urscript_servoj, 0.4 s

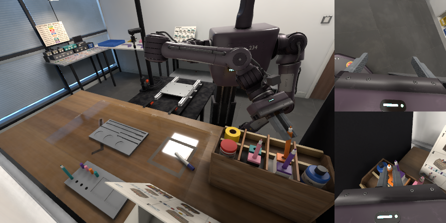R joints 113 34 -103 117 -47 -32 -30, 565 15 1226, 77 38 -52, 36 -92 -15, 11. L joints 19 8 -124 50 -68 -44 125, 17 271 615, -20 66 -72, 71 60 36, 110. Torso joints 834. Base. Camera 906 -270 1576, -79 -13 -60, -9 99 -10
servoj([1.9637, 0.6001, -1.7976, 2.0502, -0.8118, -0.5635, -0.5259]) # right
rq_move(230) # right
servoj([0.3301, 0.1422, -2.1648, 0.8759, -1.1851, -0.7637, 2.1808]) # left
rq_move(0) # left
set_torso([0.834])
set_base([0.000, 0.000, 0.0000])

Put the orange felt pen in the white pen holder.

servoj([1.9593, 0.6023, -1.8018, 2.0560, -0.8041, -0.5753, -0.5285]) # right
rq_move(255) # right
servoj([0.3298, 0.1416, -2.1646, 0.8746, -1.1852, -0.7637, 2.1808]) # left
